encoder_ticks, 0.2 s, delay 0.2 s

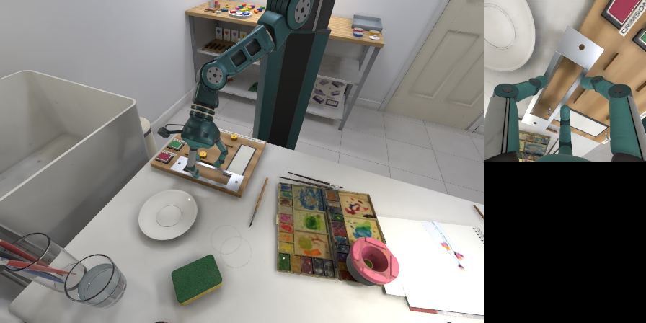R joints 63 24 45 36 -37 125, 328 -400 62, 3 -2 -100, -85 52 -3, 61, tips 0 -41 153, 32 19 152, -33 19 152. Torso joints 831. Base. Camera 780 -392 539, -67 16 -72, 18 98 5
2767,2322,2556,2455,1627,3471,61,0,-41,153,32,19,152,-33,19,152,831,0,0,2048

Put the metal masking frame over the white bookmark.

2777,2321,2570,2487,1565,3376,46,0,-32,151,26,15,151,-28,16,150,831,0,0,2048
